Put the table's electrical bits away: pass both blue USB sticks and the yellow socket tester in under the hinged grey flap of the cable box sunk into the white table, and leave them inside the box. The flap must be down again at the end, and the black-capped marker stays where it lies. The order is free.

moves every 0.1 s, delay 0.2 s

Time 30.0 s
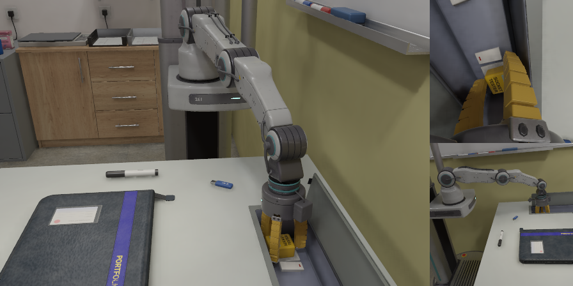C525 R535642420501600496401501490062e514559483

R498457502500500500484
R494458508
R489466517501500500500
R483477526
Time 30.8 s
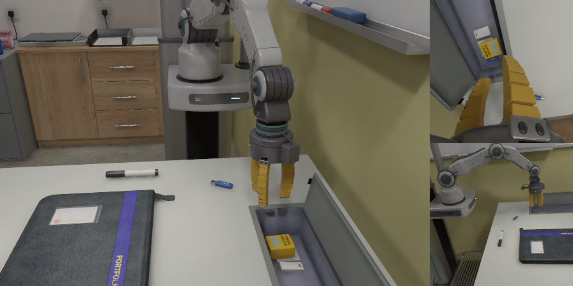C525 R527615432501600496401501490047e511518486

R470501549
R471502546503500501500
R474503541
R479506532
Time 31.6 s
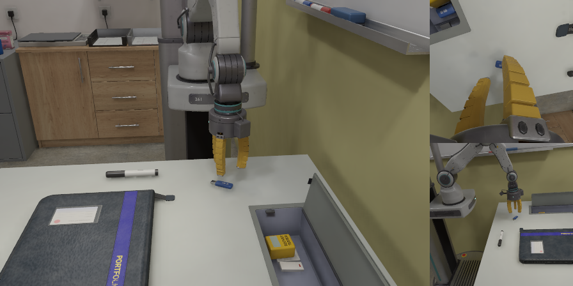C525 R507617465500600499400500491047e501497495

hold
R500500500
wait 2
R500501500
hold
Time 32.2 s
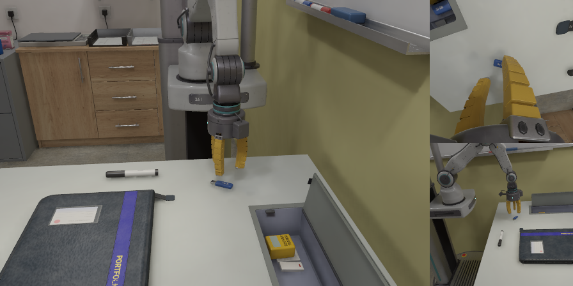C525 R506618466500600500400500491047e500497495

hold
hold
R499509500
R499518500
R499521500
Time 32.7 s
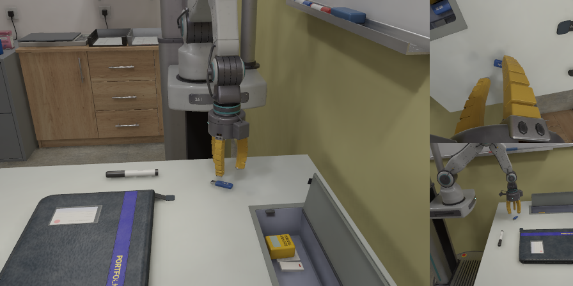C525 R506618466500600500400500491047e501497495

R499519500500501500500
R499515500
R499510500500500500500
R499505500
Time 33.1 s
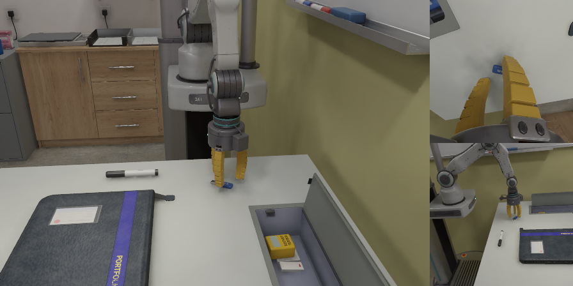C525 R506626466500600500400500491047e501504490

hold
hold
R500500500500500500490
R500500500500500500490
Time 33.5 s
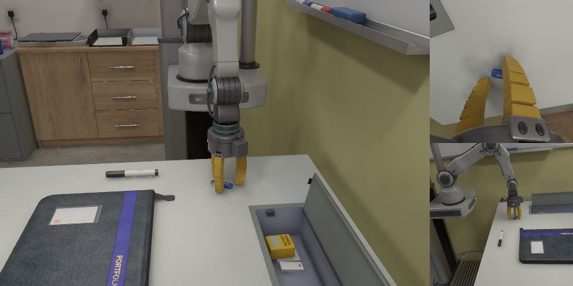C525 R506629466500600500400500491047e501506489

R500500500500500500490
hold
R499500500500500500477
hold
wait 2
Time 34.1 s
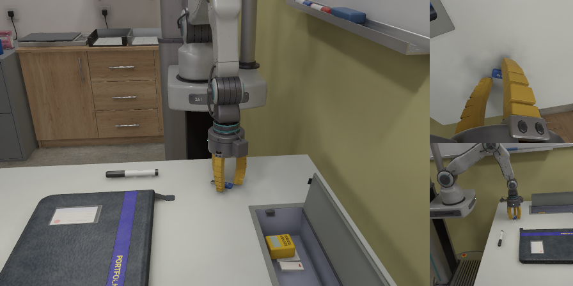C525 R506629466500600500400500491038e501506489

hold
hold
hold
hold
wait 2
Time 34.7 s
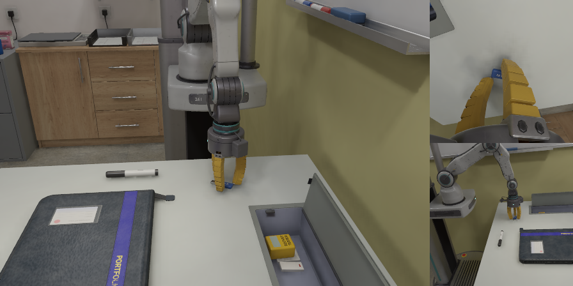C525 R506629466500600500400500491032e501506489

hold
hold
R499494500500500500495
R499488500
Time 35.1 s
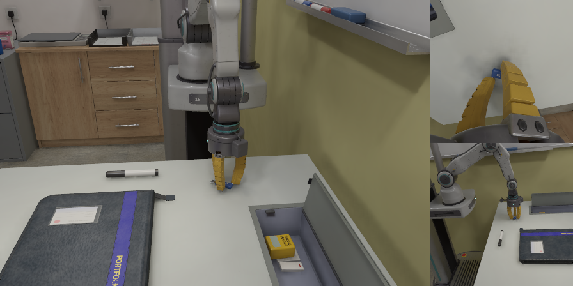C525 R506629466500600500400500491027e501506489

R499482501
R500480501
R500487500
R499496500
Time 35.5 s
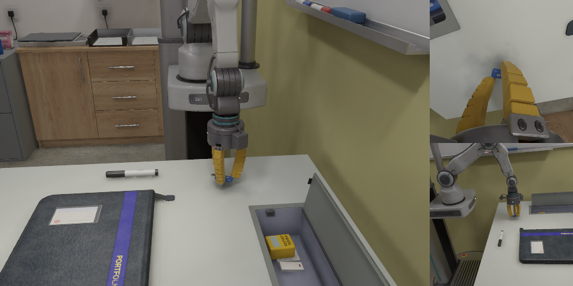C525 R506623466500600500400500492027e501502491

hold
hold
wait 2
R504492494
R510485485
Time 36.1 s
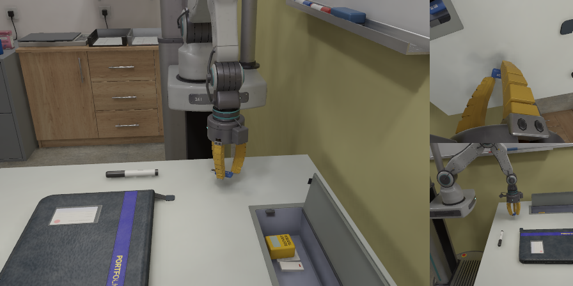C525 R506621466500600500400500492027e501500493

R518486472
R525491461
R529496455
R530499453499499500500
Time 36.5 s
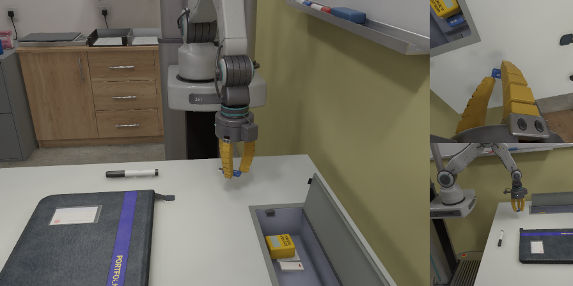C525 R512616457500600500400500491027e503499494

R528501456
R526502458
R523505464
R519510470
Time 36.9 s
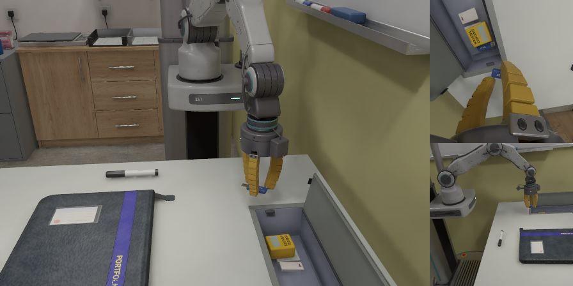C525 R525616437500600501400500491027e509512488

R516512474
R512518480
R507526487
R503530493
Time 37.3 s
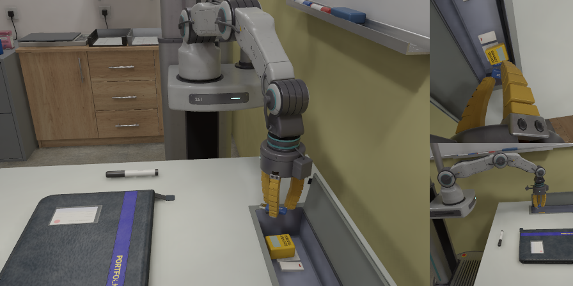C525 R533621425500600501400500491027e513532483

R500527497
R499521499
R499515500499500500510
R499508500
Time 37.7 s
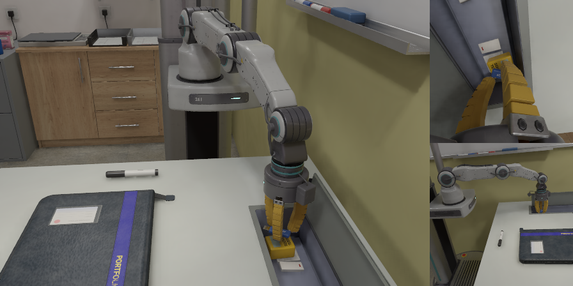C525 R535633422500600500400500491027e514550482

hold
R499500500
hold
hold
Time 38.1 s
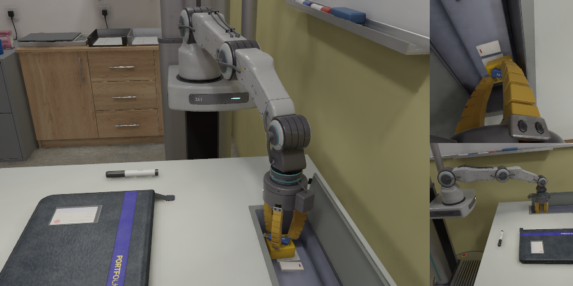C525 R535636422500600500400500491036e514555482

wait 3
R499498500
hold
hold
R499498501
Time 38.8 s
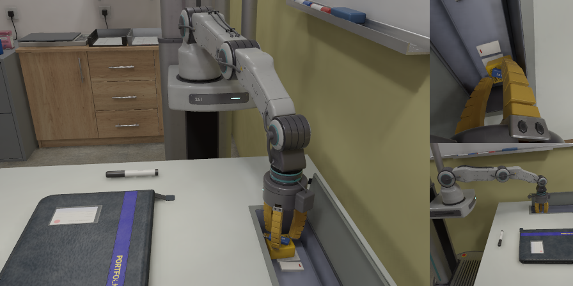C525 R535636422500600500400500491037e514555482

R499488501
R500475500
R501461502
R502453507
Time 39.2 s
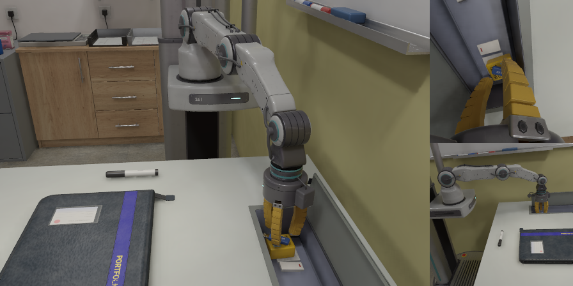C525 R535633422500600499400500491037e514551482

R505450513
R508453518
R512463519
R515475516
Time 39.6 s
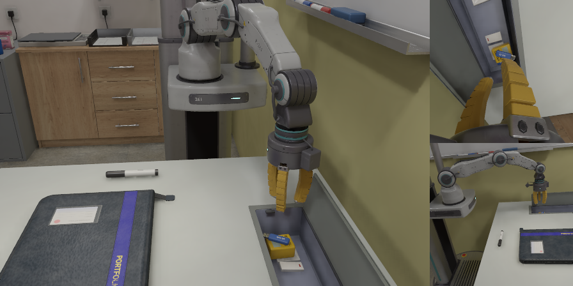C525 R537612426500600499400500491037e515530484

R515488510501500500500
R513497506
R507501503
hold
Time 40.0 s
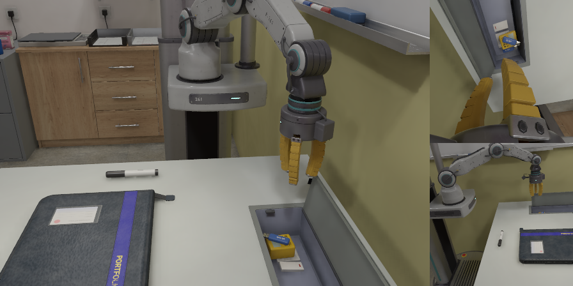C525 R543603432500600499400500490037e518518489

hold
R498503500
R498507500
R498508500
R497505500
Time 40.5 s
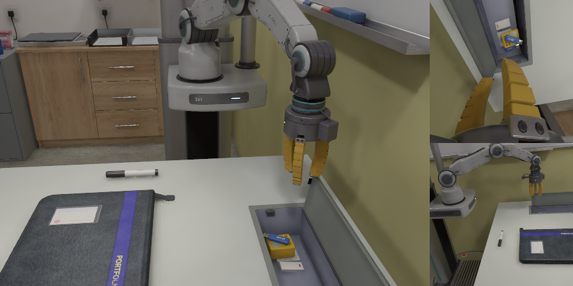C525 R545604432500600500400500491037e519519489

R494502500
R490501500
R485501499
R481502499
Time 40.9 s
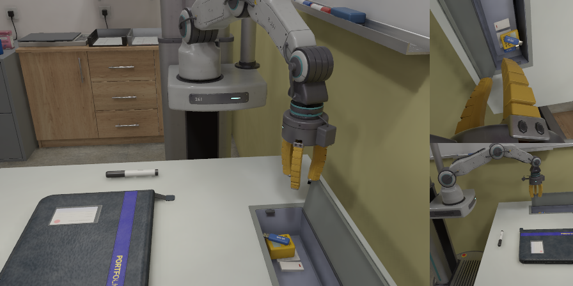C525 R544606432500600500400500490038e519520488

R476504498
R473507498
R472512498
R474515498
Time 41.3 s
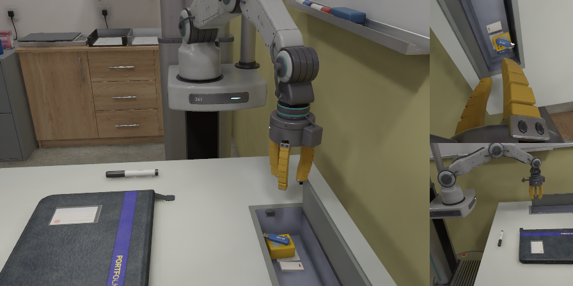C525 R536606431500600499400500490038e515517488

R476519498
R479521498
R483523499
R486524499
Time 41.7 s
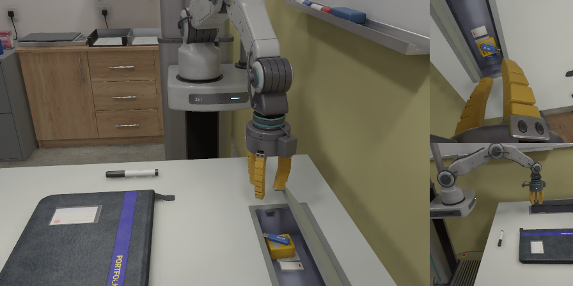C525 R524612430500600500400500490036e509518486

R490523499
R494520500
R497515500
R500511500
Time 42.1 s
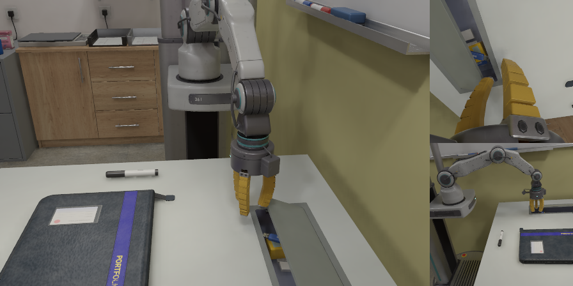C525 R518622429500600500400500491035e505523483

R501508500
R501505500
hold
hold
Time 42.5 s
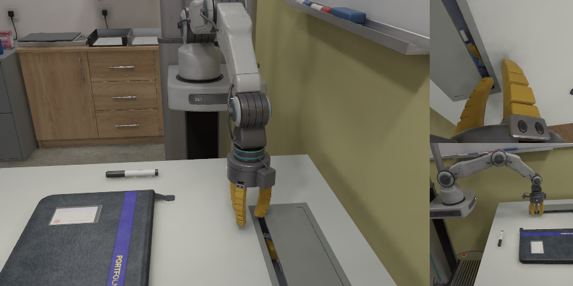C525 R517628429500600500400500491035e505527482

hold
R492496500
R483490500500500500540
R477476503500500500540
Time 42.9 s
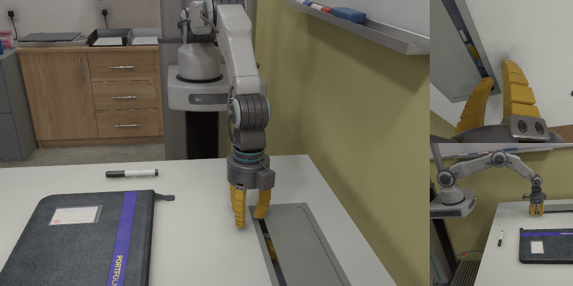C525 R516629429500600500400500490036e505528481

R476464507500500500540
R477458509500500500540
R480459509500500500540
R485468508500500500540
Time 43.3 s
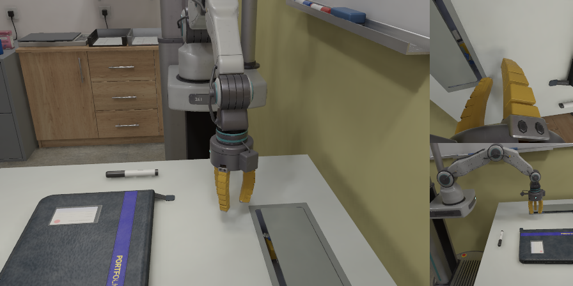C525 R507617431500600500400500490040e500518483

R489478506501500500540
R494489503501500500540
hold
hold
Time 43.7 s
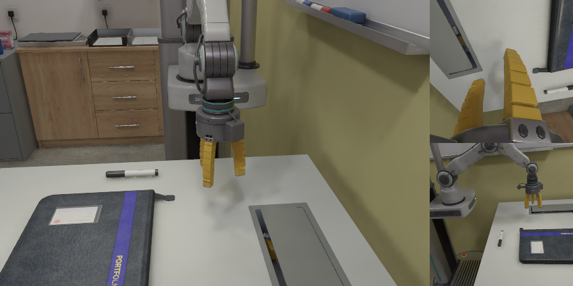C525 R501604434500600500400500490073e495506488

hold
hold
hold
hold
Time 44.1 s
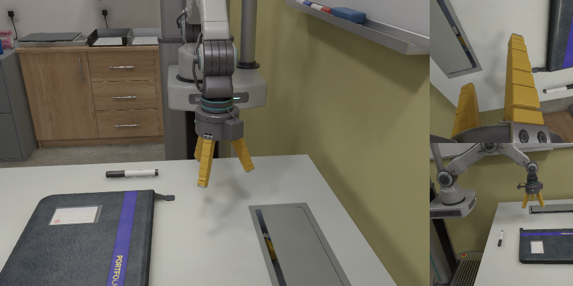C525 R501604434500600500400500490100e495505489

hold
hold
hold
hold
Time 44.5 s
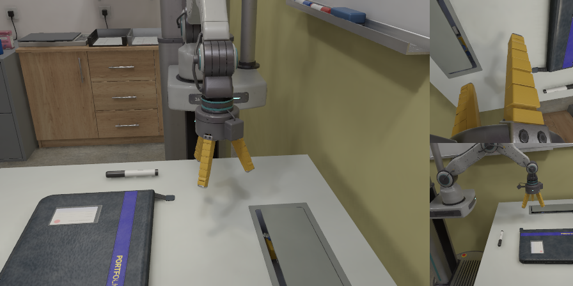C525 R501604434500600500400500490101e495505489

hold
R500500500
hold
hold
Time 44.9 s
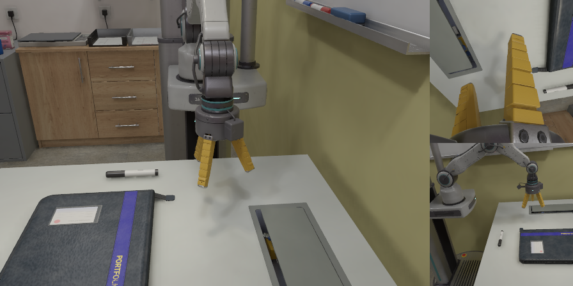C525 R501604434500600500400500490101e495505489

done
